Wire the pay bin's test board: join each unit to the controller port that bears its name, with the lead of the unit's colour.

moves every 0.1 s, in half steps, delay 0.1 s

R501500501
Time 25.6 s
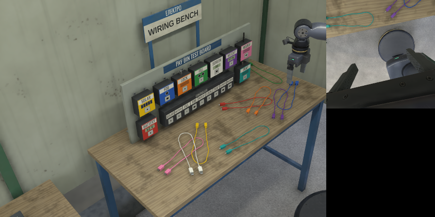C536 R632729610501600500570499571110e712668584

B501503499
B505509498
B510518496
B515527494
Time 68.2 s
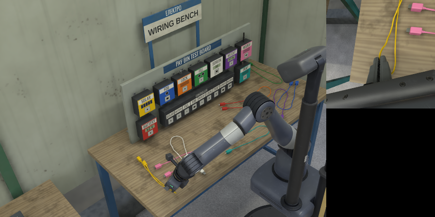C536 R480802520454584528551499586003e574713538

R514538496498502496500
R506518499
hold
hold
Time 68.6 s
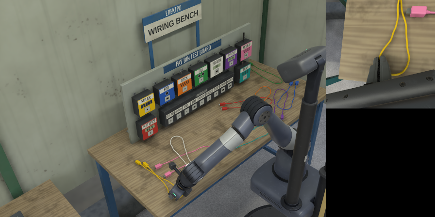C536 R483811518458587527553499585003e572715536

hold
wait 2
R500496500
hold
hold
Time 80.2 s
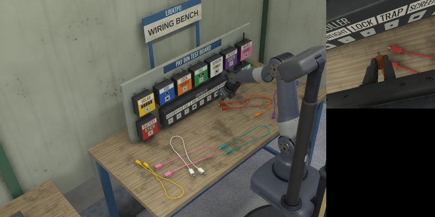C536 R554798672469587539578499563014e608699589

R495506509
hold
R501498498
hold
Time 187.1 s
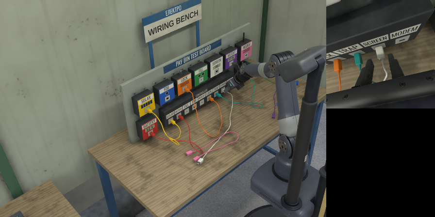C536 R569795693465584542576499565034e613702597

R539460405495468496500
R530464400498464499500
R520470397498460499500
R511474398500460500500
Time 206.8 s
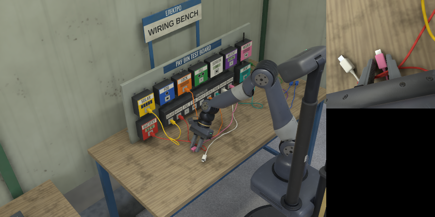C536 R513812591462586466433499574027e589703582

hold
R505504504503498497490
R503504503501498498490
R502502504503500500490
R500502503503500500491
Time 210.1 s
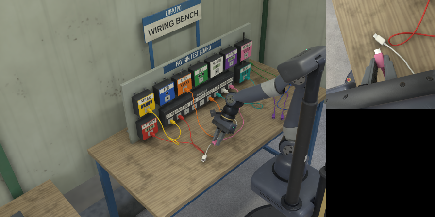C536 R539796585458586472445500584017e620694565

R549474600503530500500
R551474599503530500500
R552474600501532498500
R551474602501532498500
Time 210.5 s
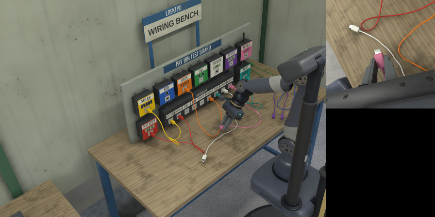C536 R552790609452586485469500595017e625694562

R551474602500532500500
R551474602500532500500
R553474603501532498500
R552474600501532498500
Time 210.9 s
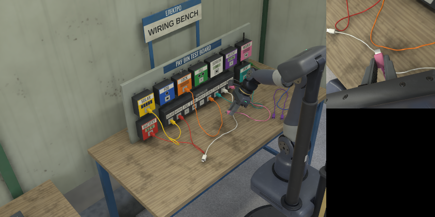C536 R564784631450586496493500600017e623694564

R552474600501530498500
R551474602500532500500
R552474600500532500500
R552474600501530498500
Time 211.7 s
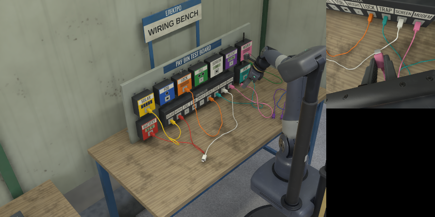C536 R586773671453587518536500593017e622696579

R554474599501532498500
R552474597500532500500
R553474596500530500500
R553474596500530500500
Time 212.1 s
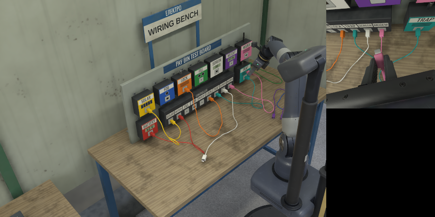C536 R599768693459587528557500582017e623699591

R552474597503530500500
R545476597503530500500
R524484590500524500500
R504494581500518500500
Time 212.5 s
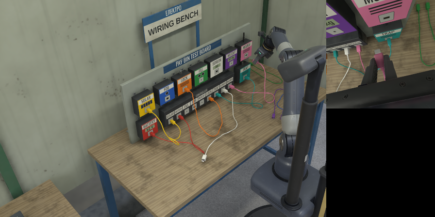C536 R610763714467587537574500568017e626705606

R486500558
R479504535
R484502516
hold
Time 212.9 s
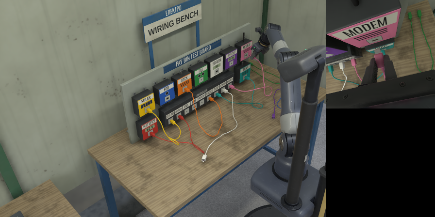C536 R607763725469587538577500563017e625712617

hold
hold
hold
R494500508
R486502514
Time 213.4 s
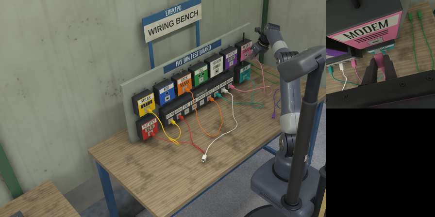C536 R606763726469587539577500563017e624713619

R486502514
R488498511
R487498513502500501500
R486498514
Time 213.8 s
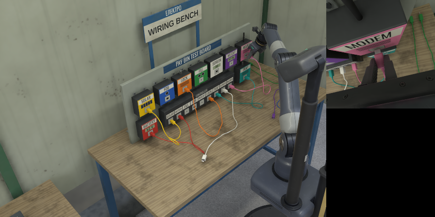C536 R604764729469587539577500563017e624715621

R482498519503500503500
R478498526507502504500
R477498528
R480498525
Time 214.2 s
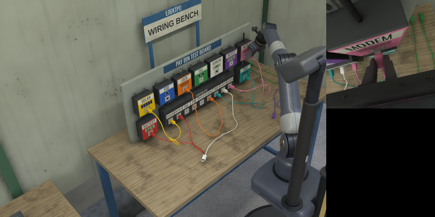C536 R604764729469587537577500564017e623718624

R486498517507502504500
R494498508504502501500
R495498506503502503500
R492498506
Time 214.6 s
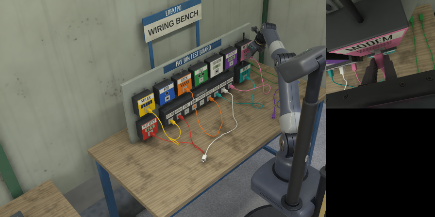C536 R604764730469587538577500564017e623717623

hold
hold
R497498500
R505498494
R511500486
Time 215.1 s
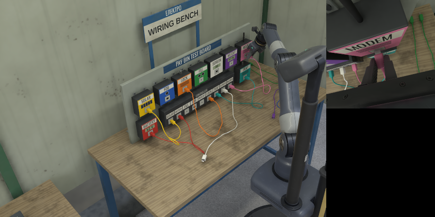C536 R604764729469587539577500563017e623715622

R514502483
R509502489
hold
hold
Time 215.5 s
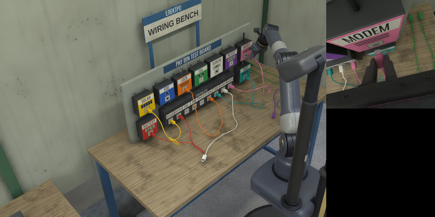C536 R606764727469586539577500563017e624714619

hold
R500496500489500491500
R497496503481498482500
R495500503481498482500
R496500502486500489500
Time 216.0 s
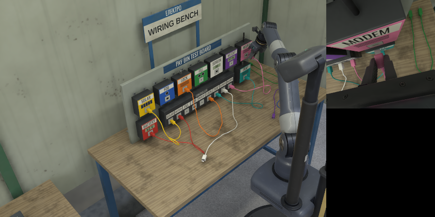C536 R605764728476592531577499564017e622720627

R493498505492500494500
R490498510
R488498511
R487498515502500501500
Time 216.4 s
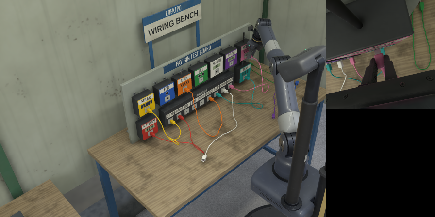C536 R604764730480595525577499564017e620726632

R483496517505500504500
R481496520
R485496519
R489496514
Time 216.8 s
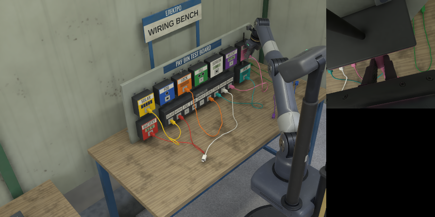C536 R603764731480595525577500564017e620730635

R495496506
R501496498504500501500
R503496497
R501496496
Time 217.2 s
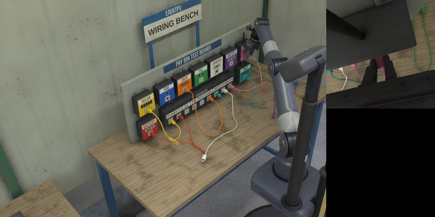C536 R603764731480595525577499564017e620728634

hold
hold
R501496496500500500517
hold
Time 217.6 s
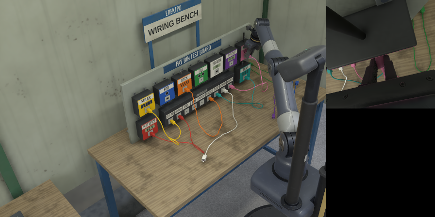C536 R603764731480594526577499564017e620728633

R501498498
hold
R501498498500500503500
R504490495505500504500
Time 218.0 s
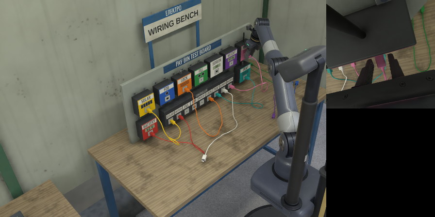C536 R603764731480595526577499564034e620728633

R508480491509500508500
R512464479517500514500
R516454464520496519500
R516460433514490514500
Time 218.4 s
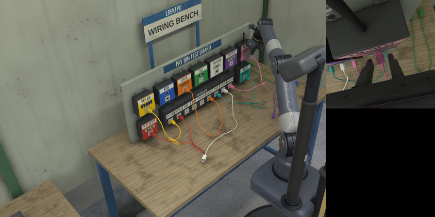C536 R604759728472590534577499564034e623715621

R517478407506482505500
R505492390502476501500
R493502388500472500500
R481510391498468499500
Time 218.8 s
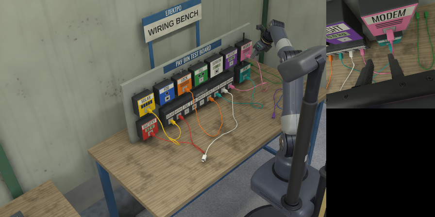C536 R606755711464586535568499573034e625705605

R471516393498466499500
R463520394498464499500
R457522398498464499500
R455526401497462500500
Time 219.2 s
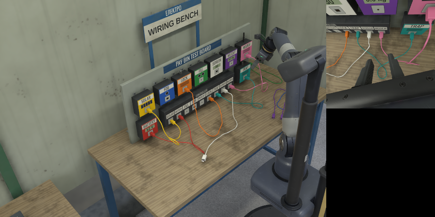C536 R599758685456587524545498589034e624697585

R452528401499462502500
R451528405500464500500
R450528407498462499500
R449530408498462499500
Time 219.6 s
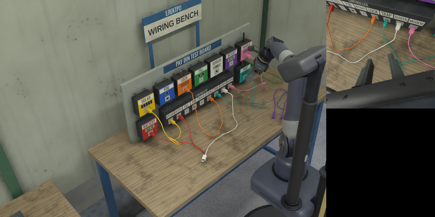C536 R587764664451587510518499598034e623695574

R447530410499462502500
R446530411499462502500
R446532414498464499500
R443532415498464499500
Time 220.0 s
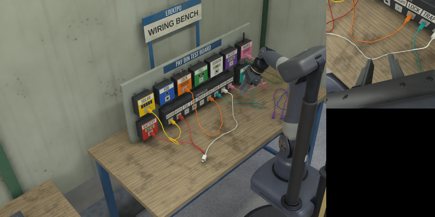C536 R576770646450587497493499600034e623694569

R444532417500462500500
R444534417499462502500
R445534419499464502500
R444534420500464500500
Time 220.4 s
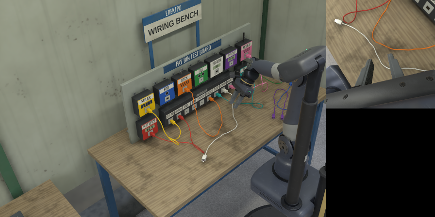C536 R562779626454587482462500593034e622694566

R442534419500462500500
R443534422499462502500
R443534422499464502500
R440534422500464500500
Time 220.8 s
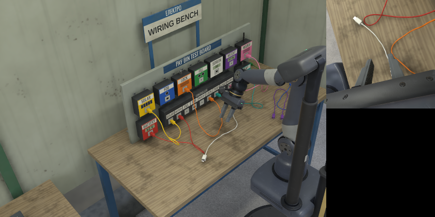C536 R550786610460587471440499580034e619694569

R441534423500464500500
R440536425499464502500
R442534426499464502500
R443534427499464502500
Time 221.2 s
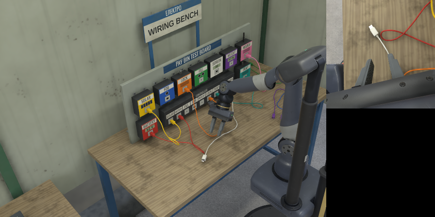C536 R535795591471587460418500558034e607696574

R445534431499466502500
R457526449500474500500
R471514469500484500500
R487506487
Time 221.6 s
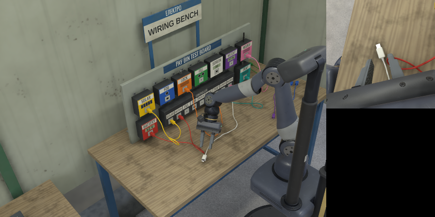C536 R525801579481587454408500539034e598699576

hold
R502498501499500502500
hold
hold
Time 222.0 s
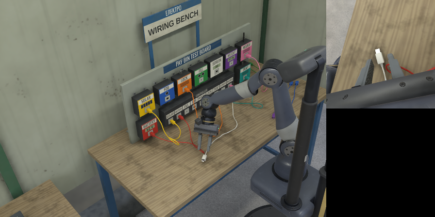C536 R523802577482587454407500536034e596700576

hold
hold
hold
R502500501
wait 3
R500502487500498500494
R499508473
R498510467500496500500
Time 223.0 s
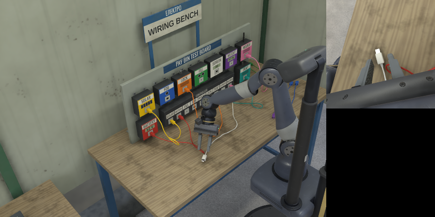C536 R523802577482587453407499536031e595700576

R499510470
R500514482
R501520496
R502524501
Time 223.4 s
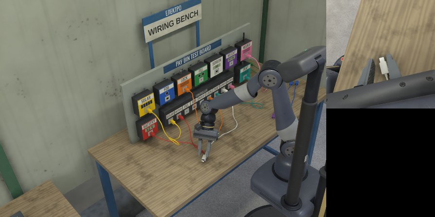C536 R522806571483587453406499534028e593700575

R502526501
R503522500
R503516500
R502510504
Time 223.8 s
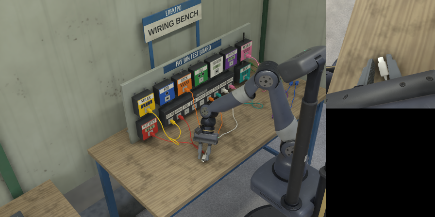C536 R523811571483587453406500534028e590701576

R504504511
R506502515
R507502514
R505502512
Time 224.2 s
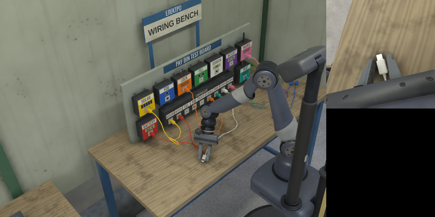C536 R523812572483586453406500534028e590702577

R505502512
R505502509
hold
hold
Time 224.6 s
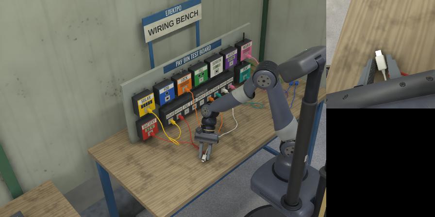C536 R524812574482586452406500534028e590702578

hold
R502504504503498500472
hold
hold
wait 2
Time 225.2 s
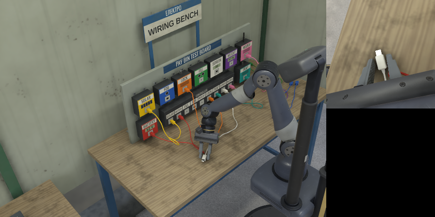C536 R524812574483586453406500534028e589702578

R502502504502500501500
hold
hold
hold
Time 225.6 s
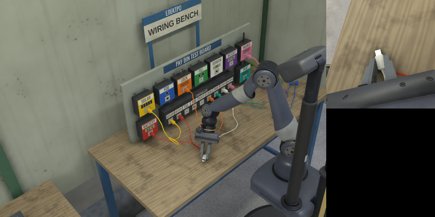C536 R524812574483586453406500534017e590702578

hold
R500494500
R500480500
R504456508500506500500
R508432525500514500500
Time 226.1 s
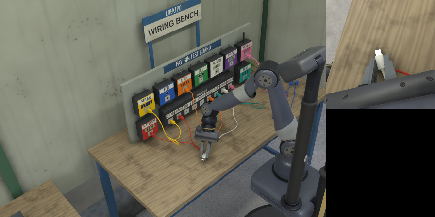C536 R524809575482587453406499534017e591702577

R515428541500524500500
R519444552500532500500
R521458559500534500500
R522460562500536500500
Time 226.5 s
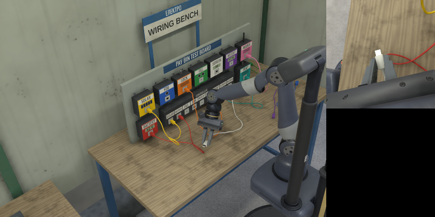C536 R527796584473587458415499552017e602697575

R522462562500536500500
R522464562500536500500
R522466562500536500500
R522466562500536500500
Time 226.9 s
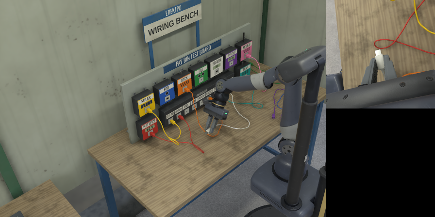C536 R533787599462586468435499576017e613695572

R522466562500536500500
R523468563500536500500
R523470563500536500500
R523472563500536500500
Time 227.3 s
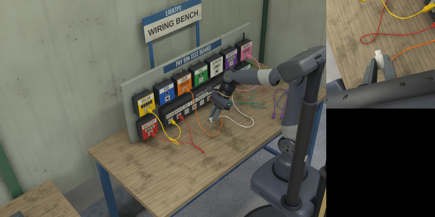C536 R537781611455586477455500589017e617695570

R523472563501536498500
R523472563501536498500
R524474562500536500500
R523474563500538500500
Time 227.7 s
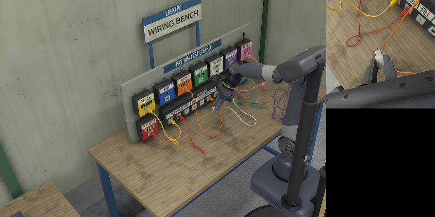C536 R542775625451587491481500598017e620694568

R523476563500538500500
R523478563500536500500
R524480562502536501500
R526480563501536498500
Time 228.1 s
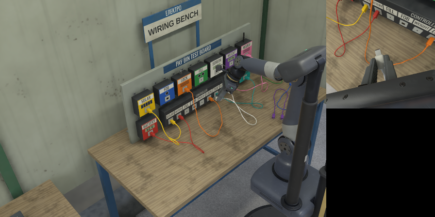C536 R548769641450586506513500599017e621694568

R526480563501536498500
R526484563500536500500
R527482564500536500500
R526484563500536500500
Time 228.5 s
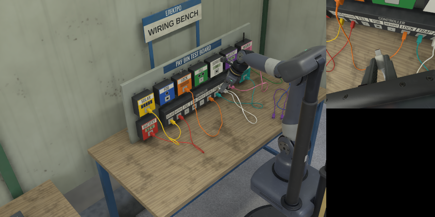C536 R554766653454587518536500593017e620694569

R526486563500536500500
R527486561502536501500
R526488563503536500500
R525490564501536498500
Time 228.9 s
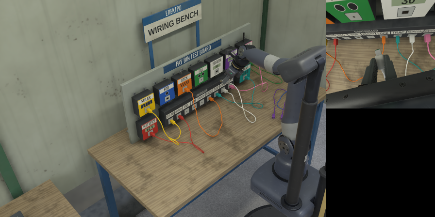C536 R560762668461587532563499578017e619695574

R515492567500534500500
R500498570500526500500
R486504561500516500500
R478506542500508500500
